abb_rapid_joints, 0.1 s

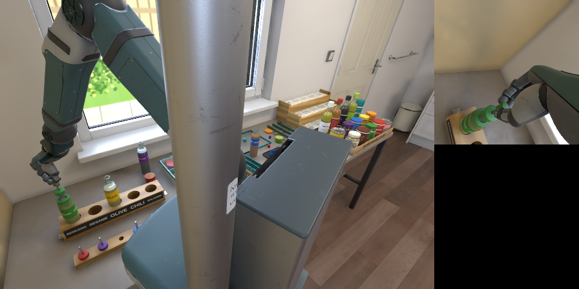R joints -16 34 112 -4 0, 598 169 1028, 0 0 -100, 96 27 0, 8, tips 15 35 124, 21 58 125, 4 57 125. Torso joints 768. Base. Camera -153 281 1518, 51 -68 -53, -79 -61 2
MoveAbsJ [-15.9,34.4,112.2,-3.8,0.2], vmax, fine, tool0;
g_MoveTo 7.9;
Set_thumb [15.4,34.5,124.2];
Set_index [21.0,57.9,125.0];
Set_middle [3.9,57.0,125.0];
Set_torso [768.4];
Set_base [0.0,0.0,0.0];

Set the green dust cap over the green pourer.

MoveAbsJ [-15.9,33.9,112.3,-3.4,0.3], vmax, fine, tool0;
g_MoveTo 12.3;
Set_thumb [15.4,31.5,124.2];
Set_index [21.0,60.9,125.0];
Set_middle [3.9,60.0,125.0];
